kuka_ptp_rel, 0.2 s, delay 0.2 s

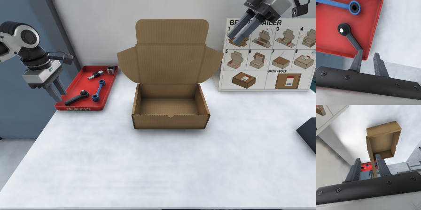R joints 109 32 -102 41 -48 95 -77, 581 -241 1060, 0 50 -87, -100 0 0, 38. L joints 80 54 -77 78 84 -94 -68, 510 362 880, 0 0 -100, -100 0 0, 28. Torso joints 345. Base. Head 0 45. Camera 121 0 1220, 70 0 -71, 0 -100 0

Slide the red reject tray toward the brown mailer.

R: PTP_REL {A1 0.00, A2 0.05, A3 0.00, A4 0.05, A5 0.00, A6 -0.02, A7 0.00}
L: PTP_REL {A1 -2.31, A2 -0.48, A3 -0.40, A4 -0.80, A5 -0.95, A6 2.66, A7 -0.75}
